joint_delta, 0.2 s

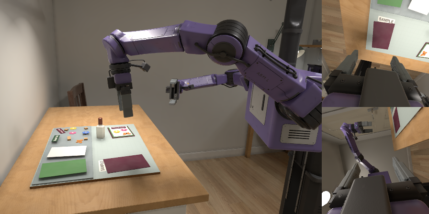R joints 60 85 109 101 23 -82 13, 463 -261 1037, 8 100 0, 0 0 -100, 94. L joints 129 8 35 55 6 -109 80, 600 159 1054, -13 1 -99, 37 -93 -6, 94. Torso joints 702. Base. Camera 420 923 1268, 8 -97 -25, -100 -9 4

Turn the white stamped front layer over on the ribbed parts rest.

L466525545598336674492500
